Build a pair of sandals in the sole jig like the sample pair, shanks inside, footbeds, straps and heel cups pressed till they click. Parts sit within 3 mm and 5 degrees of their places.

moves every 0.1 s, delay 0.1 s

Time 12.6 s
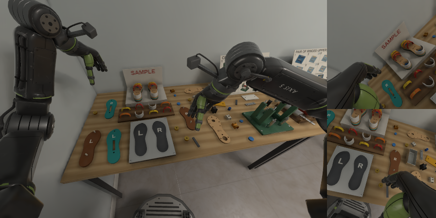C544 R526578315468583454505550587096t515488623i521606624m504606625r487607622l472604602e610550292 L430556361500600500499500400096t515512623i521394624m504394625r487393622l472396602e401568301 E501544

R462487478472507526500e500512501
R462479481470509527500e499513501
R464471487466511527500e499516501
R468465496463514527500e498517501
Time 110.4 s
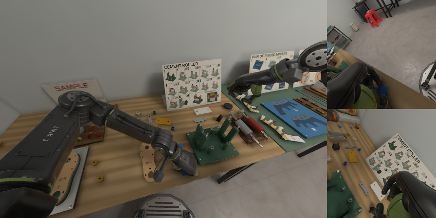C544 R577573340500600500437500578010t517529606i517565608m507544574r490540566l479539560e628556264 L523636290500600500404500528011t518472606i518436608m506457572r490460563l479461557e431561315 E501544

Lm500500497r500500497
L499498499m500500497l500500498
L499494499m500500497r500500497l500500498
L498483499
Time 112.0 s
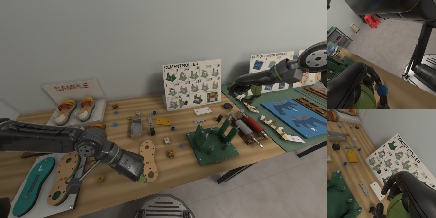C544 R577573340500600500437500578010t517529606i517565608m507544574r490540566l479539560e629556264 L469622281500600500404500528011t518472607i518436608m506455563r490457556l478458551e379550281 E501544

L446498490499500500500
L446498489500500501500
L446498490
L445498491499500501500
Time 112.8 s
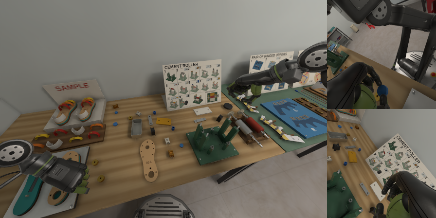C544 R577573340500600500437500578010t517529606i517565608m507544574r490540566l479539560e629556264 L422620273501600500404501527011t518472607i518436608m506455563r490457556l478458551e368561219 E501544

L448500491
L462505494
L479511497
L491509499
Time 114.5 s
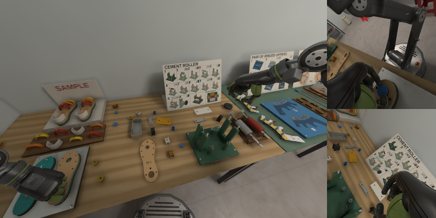C544 R577573340500600500437500578010t517529606i517565608m507544574r490540566l479539560e629556265 L403627269491600503404490526011t518472607i518436608m506455563r490457556l478458551e372562208 E501544

L499500501
L500500502
L501500502
L501500500t500496497
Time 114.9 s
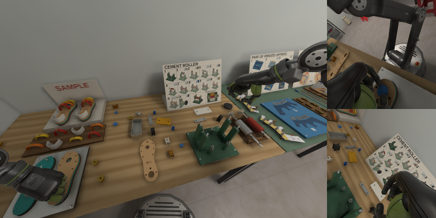C544 R577573340500600500437500578010t517529606i517565608m507544574r490540566l479539560e629556265 L402627270491600502404490526011t518472607i518436608m506455563r490457556l478458551e372562208 E501544

L501500499
L501501499
L500501500t499497498i500504499
Lt500499499i500501500
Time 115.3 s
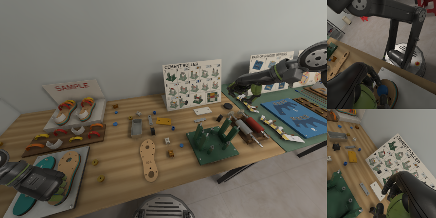C544 R577573340500600500437500578010t517529606i517565608m507544574r490540566l479539560e629556265 L402627270491600503404490526011t518472607i518436608m506455563r490457556l478458551e372562208 E501544

Lt500501500i500499500
L500501500t500504500i500497500
Lt499506501i499494500
Lt499506500i499490500m500501505r500502504l500501503
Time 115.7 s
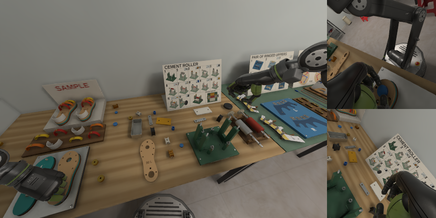C544 R577573340500600500437500578010t517529606i517565608m507544574r490540566l479539560e629556265 L402628270491600503404491526013t518473607i518436607m506455563r490457556l478458551e372562208 E501544

Lt499503499i498490500m500502507r500501504
Li499492501m500501508r500502507l501502506
Lt500499499i499495501m500500506r500500504l500501503
L500497500m500500505r500500504e501504498
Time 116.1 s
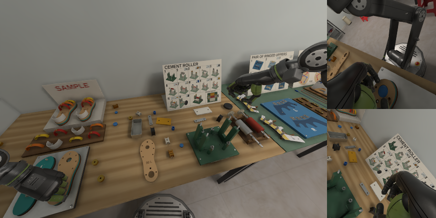C544 R577573340500600500437500578010t517529606i517565608m507544574r490540566l479539560e629556265 L402628270491600503404491526021t517478607i517428607m506457569r490459560l478460554e372562208 E501544

L500493501i499497502r500500502l500500502
L501486504i500501501r500500502
L502481506i501503500
L502487505i501504499r500501501l501500502
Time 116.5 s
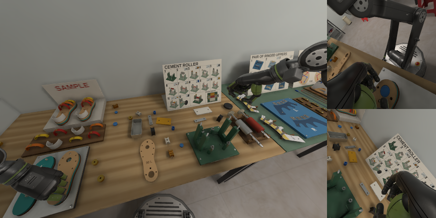C544 R577573340500600500437500578010t517529606i517565608m507544574r490540566l479539560e629556265 L402624270491600503404490526022t517478606i516425608m506457574r490459564l478461557e372562208 E501544

L501496502r500501501
hold
L500499500
E502500
E519503
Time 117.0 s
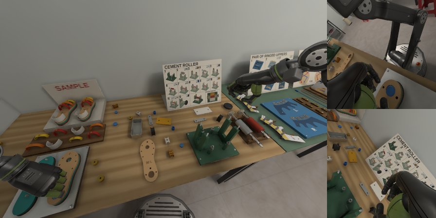C544 R577573340500600500437500578010t517529606i517565608m507544574r490540566l479539560e629556265 L403621271491600503404490526020t517477606i517428607m506457574r490460566l479461559e372562209 E501544

E548508
E577513
E593515
E587514
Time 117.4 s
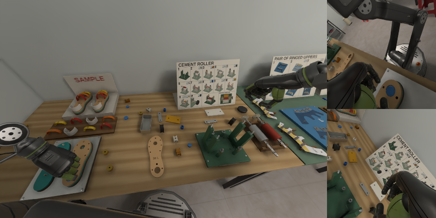C546 R594572326500600500450500587010t517529606i517565608m507544574r490540566l479539560e632555244 L410620287491600504409490541020t517477606i517428607m506457574r490460566l479461559e370562230 E510546

E561510
hold
hold
hold
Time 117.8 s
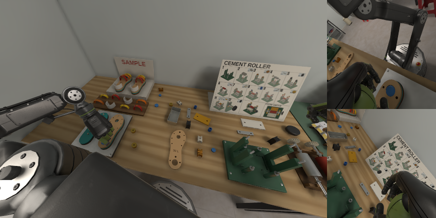C548 R618571294500600500479500598010t517529606i517565608m507544574r490540566l479539560e630554204 L431620312493600506426490567020t517477606i517428607m506457574r490460566l479461559e375561270 E528549

hold
hold
hold
L522500498500496499500
L543500496500493499500
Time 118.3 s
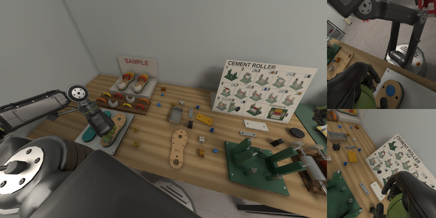C549 R619571293500600500480500598010t517529606i517565608m507544574r490540566l479539560e630554202 L433620313493600507426491567020t517477606i517429607m506457574r490460566l479461559e376561272 E529549

L551500494499492499500e505498530
L552500494499491498500t499505500i499493500
L552500495500490498500t498510504i498490504
L551500494500491498500
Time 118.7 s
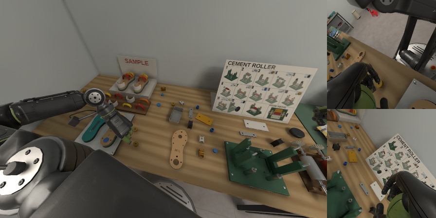C549 R618571293500600500480500598010t517529606i517565608m507544574r490540566l479539560e629554202 L455620311494600505418492557024t516480606i517425608m506457574r490460566l479461559e378559284 E529549

L552500494499491497500i499496503
L552500494499490497500
L552500494499491498500t500501501
L552500494500491498500e539490549
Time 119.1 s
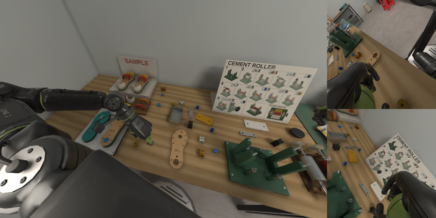C549 R618571293500600500480500598010t517529606i517565608m507544574r490540566l479539560e629554202 L478621308496600503411495545035t515487610i515419611m506457574r490460566l479461559e387555305 E529549

L552500494500491497500e545487548
L551500494499491497500e550489544
L551500494499491498500e553497539
L550501494499491498500e554504532
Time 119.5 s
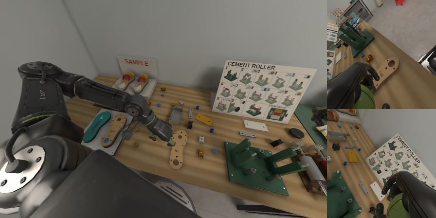C549 R618572293500600500480500598010t517529606i517565608m507544574r490540566l479539560e629554201 L501622306498600501406497533035t515488611i515419611m506457574r490460566l479461559e406551326 E529549

L541506494500492498500e544507524
L530509495500494498500
L515506497500497498500
hold
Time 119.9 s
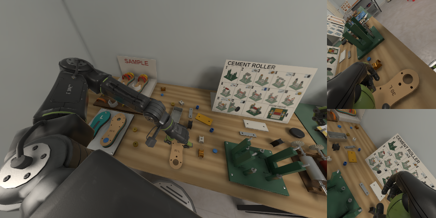C549 R618572293500600500480500598010t517529606i517565608m507544574r490540566l479539560e629554202 L516624304499600500403499524035t515488611i515419611m506457574r490460566l479461559e425553337 E529549

L499499500
hold
L499501500
L499512501
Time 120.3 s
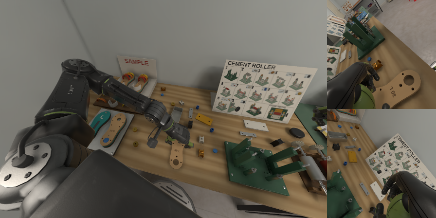C549 R618572293500600500480500598010t517529606i517565608m507544574r490540566l479539560e629554201 L517624304500600500403500523035t515488611i515419611m506457574r490460566l479461559e427554337 E529549

L498522501500499500500
L498521500
L499515500
L499507499
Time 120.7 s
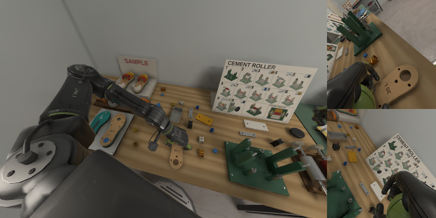C549 R618572293500600500480500598010t517529606i517565608m507544574r490540566l479539560e629554201 L517632304500600500403500522035t515488611i515419611m506457574r490460566l479461559e427559337 E529549

hold
hold
L499500500t501495496i501505496
hold
Li501505497
